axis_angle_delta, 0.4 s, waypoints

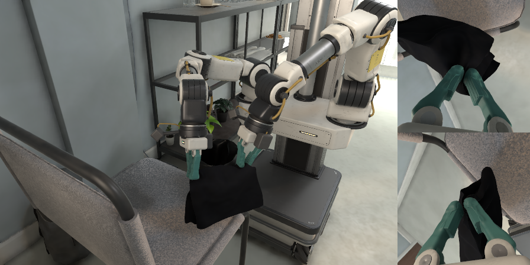R 625 -63 659, 33 21 -92, -50 -79 -36, 2. L 517 20 662, 28 -16 -94, -80 50 -33, 2. Camera 1052 267 1075, -71 -51 -49, -58 81 -2

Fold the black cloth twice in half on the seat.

right position: 1.1 9.6 -0.5; rotation: 0.14 -0.06 0.99 17.6; gripper: 0.0
left position: -1.1 5.7 -0.4; rotation: -0.39 0.19 0.90 16.7; gripper: 0.0
